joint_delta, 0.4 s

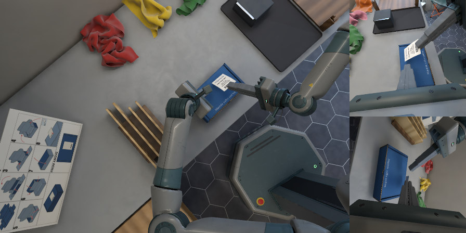R joints 86 3 -115 117 19 -74 28, 560 168 911, 67 42 -61, 63 11 77, 0. L joints 64 60 -76 102 100 -56 -45, 597 248 885, 12 -58 -81, -98 -21 1, 0. Torso joints 724. Base. Camera 492 464 1858, 9 -6 -99, -52 -85 0

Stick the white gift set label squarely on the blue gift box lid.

R499501497502492524489499 L500500500500500500500501 B500500500
